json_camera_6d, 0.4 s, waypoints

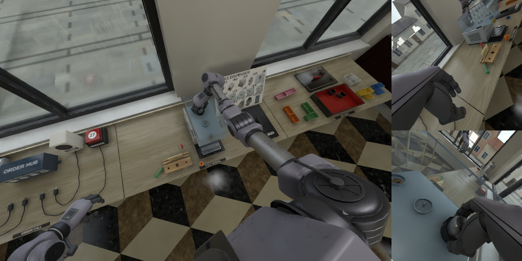R 31 -138 876, 0 39 92, -88 44 -18, 48, tips 14 18 124, 24 82 125, 5 80 125, -11 40 60, -27 38 55. L -451 354 603, 0 39 92, -18 91 -38, 31, tips 15 -24 124, 22 -69 126, 5 -69 125, -13 -70 122, -33 -70 110. Base. Camera 942, 0 -39 -92
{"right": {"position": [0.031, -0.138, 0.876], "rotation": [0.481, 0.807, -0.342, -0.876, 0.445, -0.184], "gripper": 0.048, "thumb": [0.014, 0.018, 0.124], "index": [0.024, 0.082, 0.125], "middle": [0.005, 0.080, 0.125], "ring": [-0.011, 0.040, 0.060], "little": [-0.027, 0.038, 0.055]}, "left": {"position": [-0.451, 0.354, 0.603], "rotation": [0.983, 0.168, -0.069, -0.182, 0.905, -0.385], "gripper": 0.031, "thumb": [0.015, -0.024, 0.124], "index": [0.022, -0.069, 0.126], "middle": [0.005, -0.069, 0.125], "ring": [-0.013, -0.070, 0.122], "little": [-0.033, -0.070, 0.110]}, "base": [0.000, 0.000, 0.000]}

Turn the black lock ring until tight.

{"right": {"position": [0.032, -0.137, 0.875], "rotation": [-0.038, 0.919, -0.393, -0.999, -0.032, 0.021], "gripper": 0.033, "thumb": [0.017, 0.040, 0.119], "index": [0.023, 0.069, 0.124], "middle": [0.005, 0.069, 0.122], "ring": [-0.011, 0.041, 0.056], "little": [-0.027, 0.038, 0.053]}, "left": {"position": [-0.450, 0.355, 0.603], "rotation": [0.983, 0.168, -0.070, -0.182, 0.905, -0.385], "gripper": 0.030, "thumb": [0.015, -0.024, 0.124], "index": [0.022, -0.069, 0.126], "middle": [0.005, -0.069, 0.125], "ring": [-0.013, -0.070, 0.122], "little": [-0.033, -0.070, 0.110]}, "base": [0.000, 0.000, 0.000]}
